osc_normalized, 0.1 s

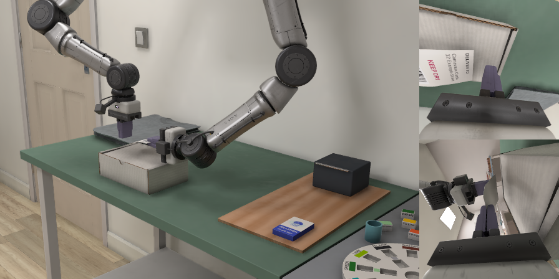R -108 -23 929, -2 100 -5, 0 -5 -100, 0. L -109 116 925, 0 0 -100, -2 100 0, 0. Base. Camera -997 -1097 1339, 69 67 -28, 70 -72 1

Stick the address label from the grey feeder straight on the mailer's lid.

[0.000, 0.000, 0.000, 0.000, 0.000, 0.000, 0.99, 0.000, 0.000, 0.000, 0.000, 0.000, 0.000, 1.00, 0.000, 0.000, 0.000]
